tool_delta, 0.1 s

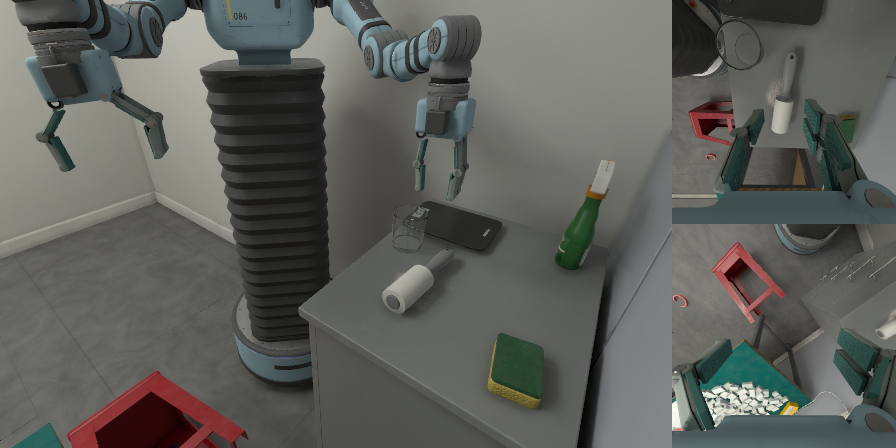R -333 169 480, 10 100 -1, 97 -9 22, 120. L 182 246 561, 2 100 -4, 83 -4 -56, 51. Camera 458, -1 50 86, 100 1 0

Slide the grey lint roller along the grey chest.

R500502506498499498501 L517510505498500514500
